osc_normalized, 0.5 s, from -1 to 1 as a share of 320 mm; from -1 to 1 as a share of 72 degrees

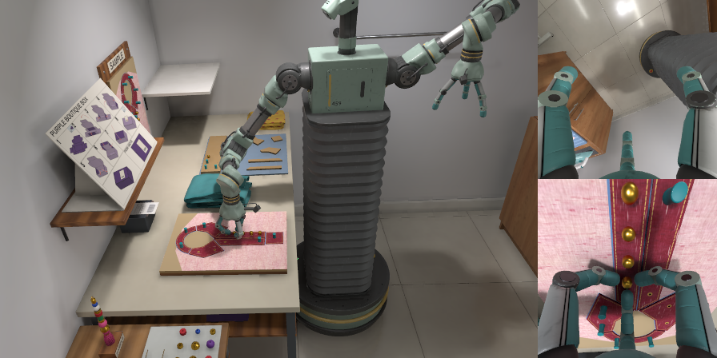R 373 -452 31, 4 -3 -100, 85 -52 5, 23, tips 0 -20 132, 17 10 132, -17 9 132. L 309 330 481, 0 0 -100, 0 -100 0, 142, tips 0 82 147, 71 -41 147, -71 -41 147. Base. Camera 1600 -279 1073, -84 -2 -55, 1 100 -5

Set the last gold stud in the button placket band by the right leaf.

[-0.009, -0.006, 0.071, -0.003, 0.000, 0.000, 0.63, 0.000, 0.000, 0.000, 0.000, 0.000, 0.000, -0.003, 0.001, 0.001, 0.000, 0.000, 0.000, 0.000, 0.000, 0.000, -1.00, 0.000, 0.000, 0.000, 0.000, 0.000, 0.000, 0.000, 0.000, 0.000, 0.000, 0.000, 0.000]
